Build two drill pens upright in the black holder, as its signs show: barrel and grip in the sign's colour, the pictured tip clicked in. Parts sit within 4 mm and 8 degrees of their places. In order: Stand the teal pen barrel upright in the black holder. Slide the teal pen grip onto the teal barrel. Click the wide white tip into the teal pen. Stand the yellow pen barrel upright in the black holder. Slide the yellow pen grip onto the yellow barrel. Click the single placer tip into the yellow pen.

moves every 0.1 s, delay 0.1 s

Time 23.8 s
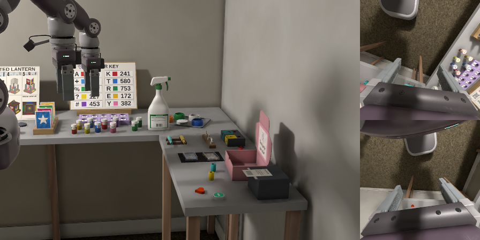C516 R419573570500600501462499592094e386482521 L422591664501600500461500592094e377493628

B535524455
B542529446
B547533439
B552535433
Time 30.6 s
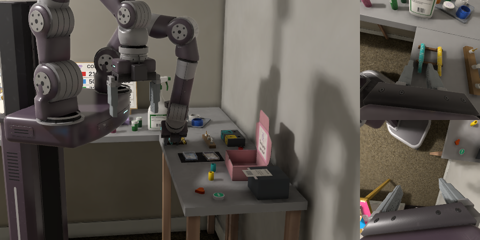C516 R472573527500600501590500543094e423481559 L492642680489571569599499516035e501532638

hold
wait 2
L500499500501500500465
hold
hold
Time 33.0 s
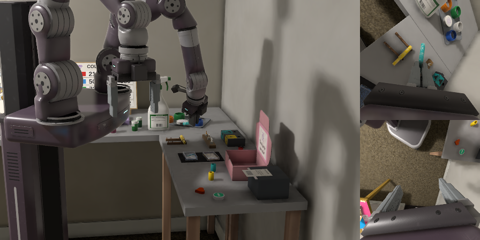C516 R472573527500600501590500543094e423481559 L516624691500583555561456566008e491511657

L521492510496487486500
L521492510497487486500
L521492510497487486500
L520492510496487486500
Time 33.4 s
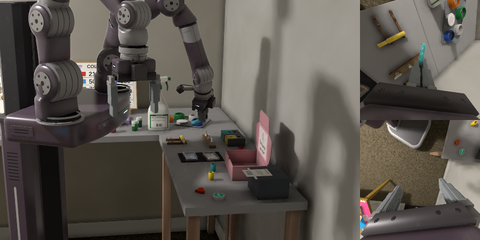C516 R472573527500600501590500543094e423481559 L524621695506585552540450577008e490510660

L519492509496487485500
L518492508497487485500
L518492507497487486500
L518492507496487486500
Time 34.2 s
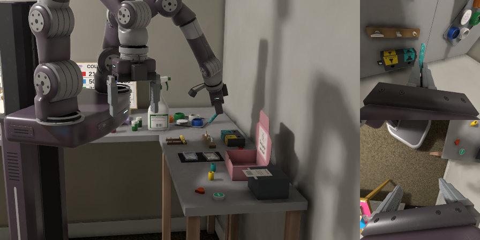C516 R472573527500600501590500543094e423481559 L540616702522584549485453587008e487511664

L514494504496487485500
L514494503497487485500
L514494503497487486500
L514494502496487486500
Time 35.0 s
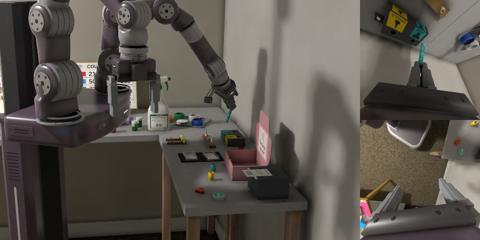C516 R472573527500600501590500543094e423481559 L552612705536577553437478575008e484517663

L510502500496488486500
L507504500497489487500
L502507500498491490500
L499507500498494493500
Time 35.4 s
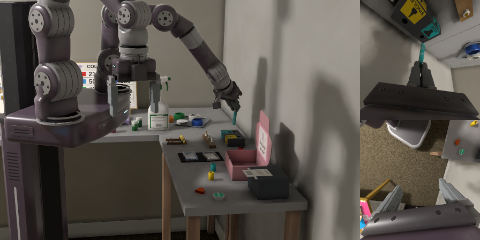C516 R472573527500600501590500543094e423481559 L556613705541572556423495563008e484523662

L498505500499496495500
L498502500499497497500
L498501500
Le502499500
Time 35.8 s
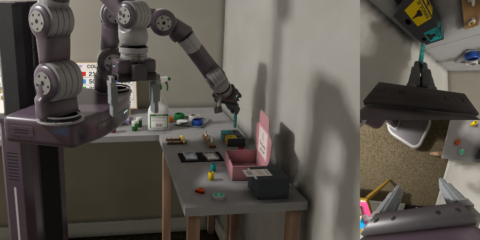C516 R472573527500600501590500543094e423481559 L556616705542570557419501559008e483527662

hold
hold
hold
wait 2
L499503500
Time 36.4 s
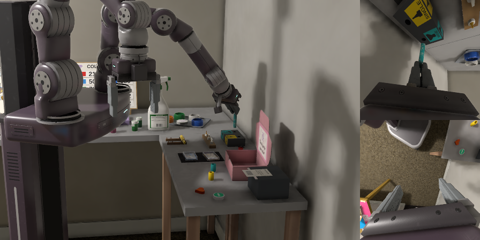C516 R472573527500600501590500543094e423480558 L556616705542570557419501559008e483526662

L500507500
L500510500
L499510500
L499509500
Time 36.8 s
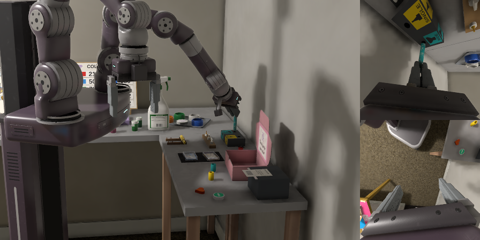C516 R472573527500600501590500543094e423480558 L556619705542570557419501559008e484529662

L499508500
L499511500
L499514500
L499512500
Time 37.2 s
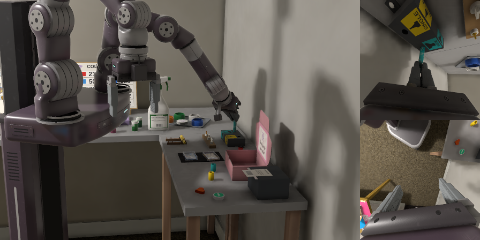C516 R472573527500600501590500543094e423480558 L556624705542570557419501559008e485532662

L499507499
L499503499
L499501500
hold
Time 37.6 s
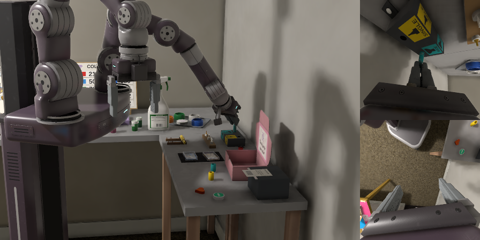C516 R472573527500600501590500543094e423480558 L556627705542570557419501559008e486535662

hold
L499500500500500500534
hold
hold
hold
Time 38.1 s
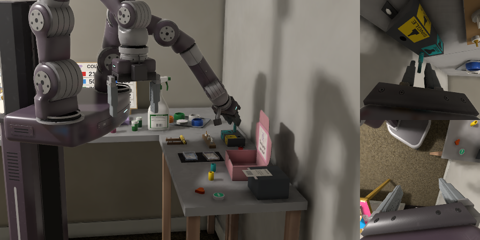C516 R472573527500600501590500543094e423480558 L556628705542570557419501559041e486536662

L498496499
Re500501500 L497492497e501490499
Re500502500 L494486492499501501500e500481497
Re499502500 L490480486498503503500e495474495
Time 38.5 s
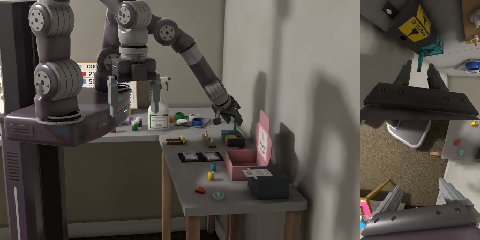C516 R472573527500600501590500543094e423481558 L555626704542570557419501559042e486534662

L484481476497505506500
L477489463495509509500
L474499454494512511500
L474505451493513512500
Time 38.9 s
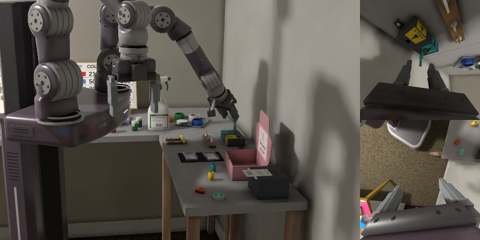C516 R472573527500600501590500543094e423481559 L549620694541576551424498565042e482523659

L475508450492513513500
L476508448492513513500
L478508447493513513500
L480508447493513512500
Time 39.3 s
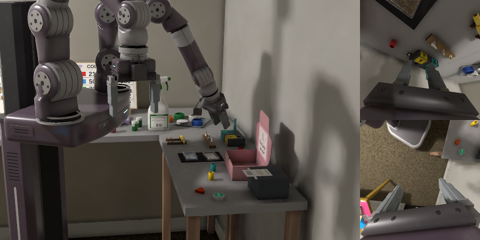C516 R472573527500600501590500543094e423481559 L539622673535587535439493579042e480515653

L482508446492513512500
L485508445492513513500
L487508444492513513500
L489508445492513513500
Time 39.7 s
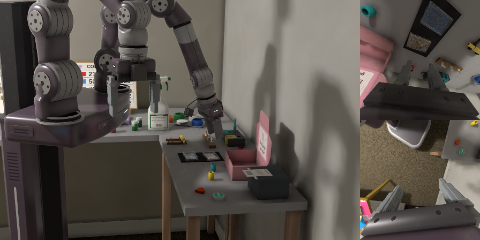C516 R472573527500600501590500543094e423481559 L532626647523596519458492590042e488509642

L491507447492512512500
L493506452493511511500
L495506459494510509500
L495506467494508507500
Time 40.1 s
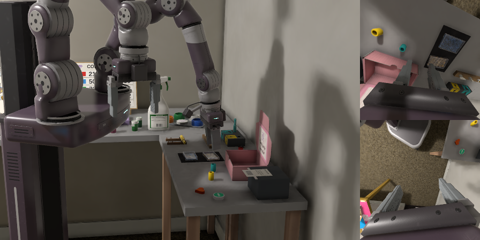C516 R472573527500600501590500543094e423481559 L530628628510599508472495596042e494509634

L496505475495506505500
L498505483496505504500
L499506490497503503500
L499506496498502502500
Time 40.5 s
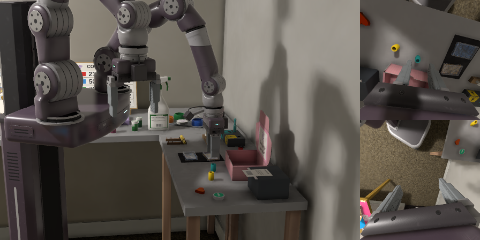C516 R472573527500600501590500543094e423481559 L528631616502600501483499598042e497513629

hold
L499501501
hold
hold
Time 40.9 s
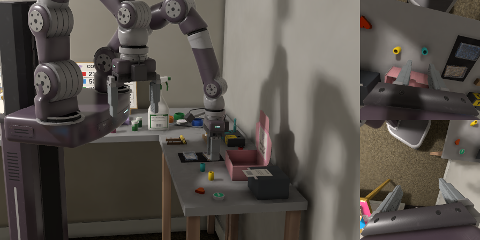C516 R472573527500600501590500543094e423481559 L528633615501600500484500599042e498514629

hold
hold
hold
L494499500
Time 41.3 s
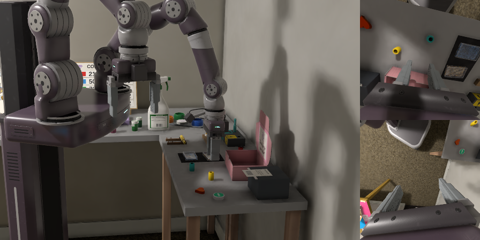C516 R472573527500600501590500543094e423481559 L528633615501600500484500599042e498514629

L488498501
L478496502
L471495502500501500500
L470496502
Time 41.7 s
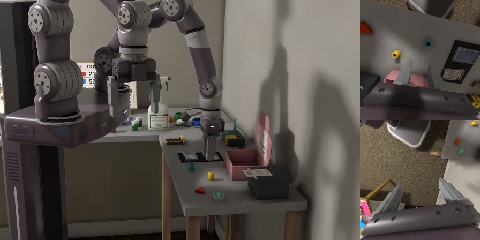C516 R472573527500600501590500543094e423481559 L523632616501600500484500599042e495512628

L474497502
L480500502
L486502502
L492503501
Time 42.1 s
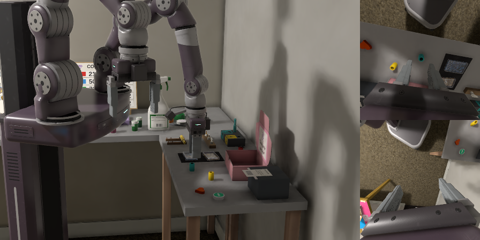C516 R472573527500600501590500543094e423481559 L513632616501600500485500599042e491509627

L497503500
L499503500
hold
hold
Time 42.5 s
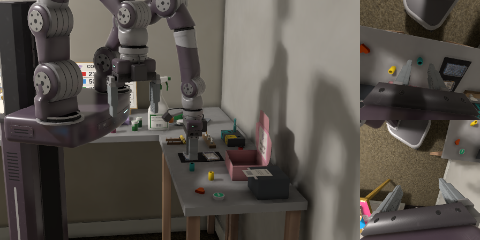C516 R472573527500600501590500543094e423481559 L511633616501600500485500599042e491510627

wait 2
L499503501
L500508501
L500514501
L500518501
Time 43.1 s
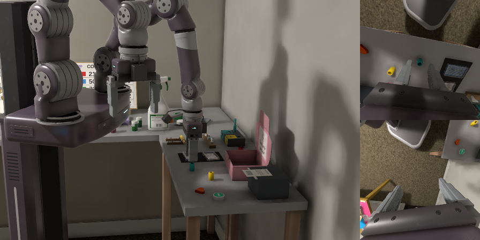C516 R472573527500600501590500543094e423481559 L511635616501600500485500599042e492511626

L500517501
L499513500
L499508500
L499505500
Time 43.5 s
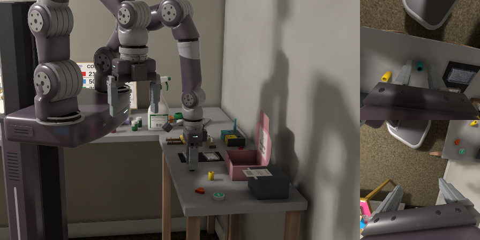C516 R472573527500600501590500543094e423481559 L511643616500600500485500599042e496518624

hold
L499501501
hold
L500499501
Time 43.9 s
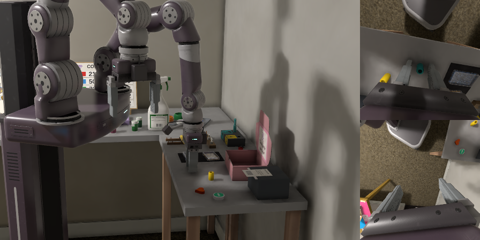C516 R472573527500600501590500543094e423481559 L511644616501600500485500599042e496519624

hold
hold
L499499500500500500460
L499499500500500500460
L499499500500500500473
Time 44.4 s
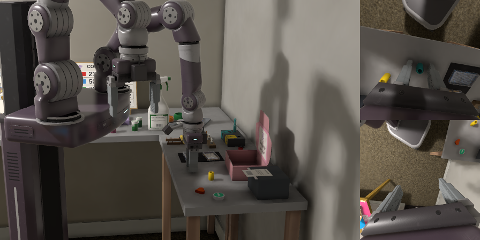C516 R472573527500600501590500543094e423481559 L511644616501600500485500599027e496519624

hold
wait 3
L499495501
L500490502
L503486507500502500500
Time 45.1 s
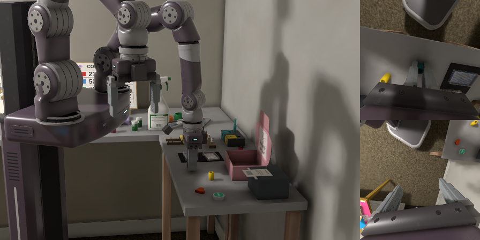C516 R472573527500600501590500543094e423481559 L511643616500600500485500599016e496518624

L507485514500505500500
L513485526500509500500
L519484537500513500500
L522484544501515500500
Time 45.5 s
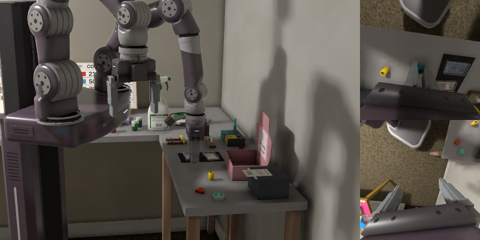C516 R472573527500600501590500543094e423481559 L514637622501600499492501600016e495513630

L523484547501515500500
L524484548501516500500
L525484548501516500500
L525485548501516499500
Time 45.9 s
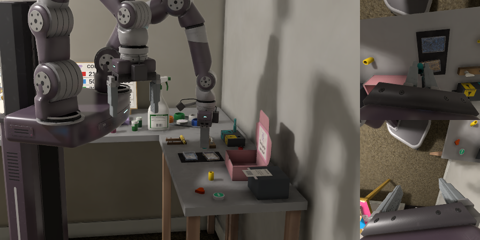C516 R472573527500600501590500543094e423481559 L524631641500600499515501599016e497509646

L525485548501516499500
L525484548501516500500
L525484548501516500500
L525485548501516500500
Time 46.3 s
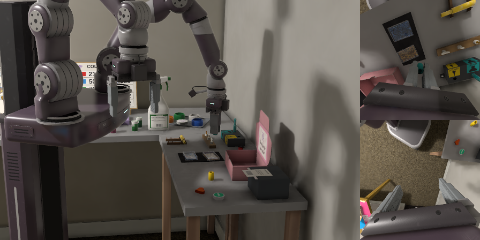C516 R472573527500600501590500543094e423481559 L534624662500600499537501593016e497508659

L525485548501516500500
L525484548501516499500
L524484547501515499500
L522486544501514500500
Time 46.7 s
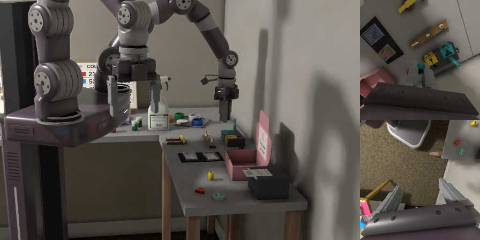C516 R472573527500600501590500543094e423481559 L544618682500600499558501582016e498510670

L520489540501513500500
L517493533501511499500
L513497525501508499500
L509501517501506499500
